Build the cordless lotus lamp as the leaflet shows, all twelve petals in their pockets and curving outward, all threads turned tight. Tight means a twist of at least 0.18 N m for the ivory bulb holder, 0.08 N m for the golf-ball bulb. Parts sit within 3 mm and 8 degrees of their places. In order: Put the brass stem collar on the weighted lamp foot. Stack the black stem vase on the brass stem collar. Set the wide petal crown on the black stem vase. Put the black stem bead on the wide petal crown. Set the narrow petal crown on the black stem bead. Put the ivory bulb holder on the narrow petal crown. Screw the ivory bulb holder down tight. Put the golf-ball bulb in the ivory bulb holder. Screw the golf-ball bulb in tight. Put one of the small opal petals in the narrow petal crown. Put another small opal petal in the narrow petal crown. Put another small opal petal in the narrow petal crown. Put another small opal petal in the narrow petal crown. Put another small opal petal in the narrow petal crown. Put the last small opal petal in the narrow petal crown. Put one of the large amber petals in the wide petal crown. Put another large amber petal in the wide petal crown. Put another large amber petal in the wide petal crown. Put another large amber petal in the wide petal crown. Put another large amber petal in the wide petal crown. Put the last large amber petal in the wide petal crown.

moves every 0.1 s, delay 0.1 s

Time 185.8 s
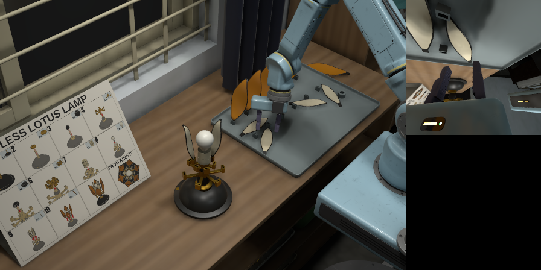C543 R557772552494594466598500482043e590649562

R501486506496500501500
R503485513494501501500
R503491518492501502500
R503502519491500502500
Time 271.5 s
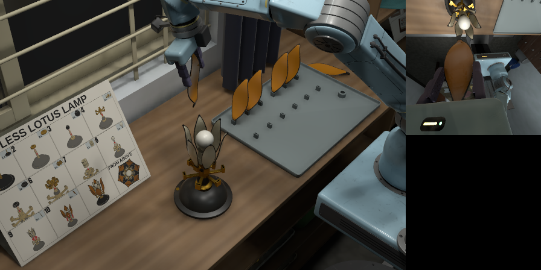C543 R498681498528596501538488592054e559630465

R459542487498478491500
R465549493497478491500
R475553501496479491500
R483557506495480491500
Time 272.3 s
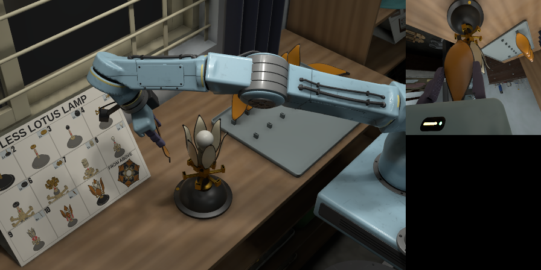C543 R478723496547587515478495597053e534670474

R518517506
R512509504
hold
R502500500
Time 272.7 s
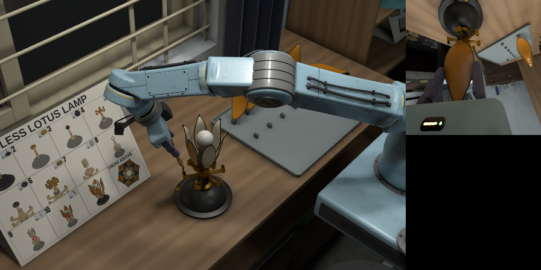C543 R485732499547587516475496597053e536664470

hold
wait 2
R500501500
R500502500
R500503500500499501500
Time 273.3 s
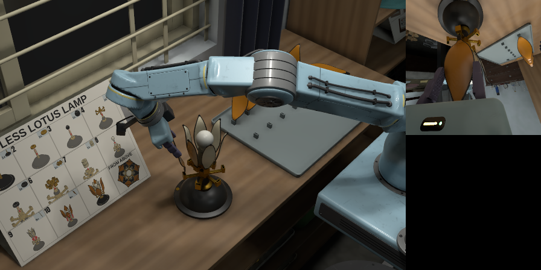C543 R485733499547587516475496597053e536664469

R500503499
R500503499
R500504500
R500504500
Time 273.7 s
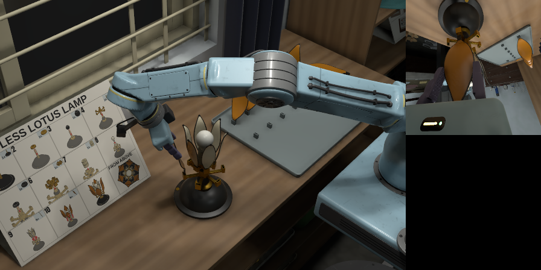C543 R485734499546587516474495597053e536664469

R500504500
R500505500
R500506500
R500505500
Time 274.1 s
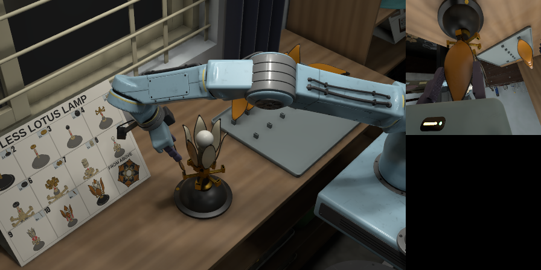C543 R485736499546587517474495597053e536665469

R500505500
R500504500
hold
hold
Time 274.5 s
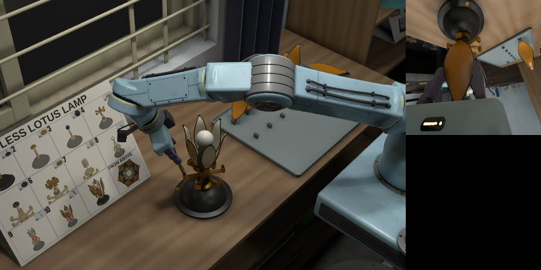C543 R485738499546587517474495597053e536666469

hold
R500500500500500500510
R500500501500500500505
hold
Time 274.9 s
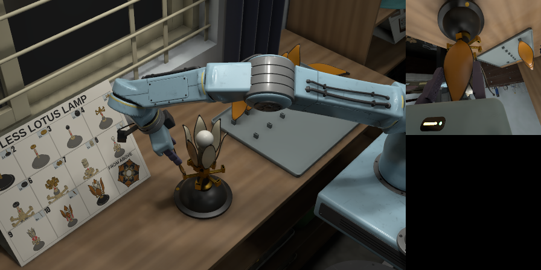C543 R485738499546587517474495597060e536666469

hold
hold
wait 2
R498497499
R496493499
